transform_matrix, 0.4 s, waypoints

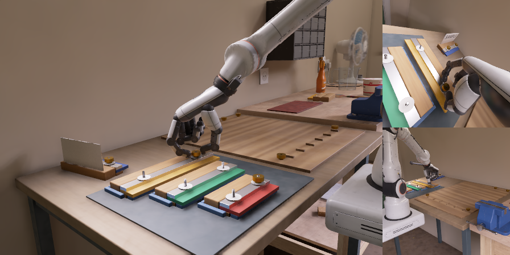R 524 248 34, -1 0 -100, 87 50 -1, 7, tips 10 46 154, 40 85 157, 9 63 98, -14 59 88, -30 57 79. Camera -37 858 317, 67 -71 -24, -73 -68 -4
matrix: -0.495 0.869 -0.008 0.524 0.869 0.495 0.002 0.248 0.006 -0.007 -1.000 0.034; gripper: 0.007; thumb: 0.010 0.046 0.154; index: 0.040 0.085 0.157; middle: 0.009 0.063 0.098; ring: -0.014 0.059 0.088; little: -0.030 0.057 0.079

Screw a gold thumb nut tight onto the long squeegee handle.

matrix: -0.494 0.869 -0.008 0.525 0.870 0.494 0.001 0.248 0.005 -0.007 -1.000 0.034; gripper: 0.000; thumb: 0.016 0.056 0.152; index: 0.036 0.075 0.153; ring: -0.014 0.059 0.087
